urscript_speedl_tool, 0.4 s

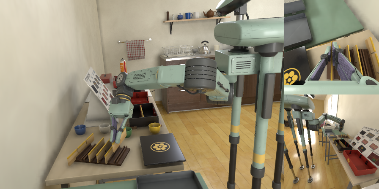R -127 393 773, -18 73 -65, -96 0 27, 3. Base. Camera 1290, -2 28 96, 100 7 0

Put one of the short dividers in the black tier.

speedl(in_tool([-0.124, 0.034, -0.177, -0.38, -0.02, 0.42]), a=5)
rq_move(255)
set_base([0.000, 0.000, 0.000])
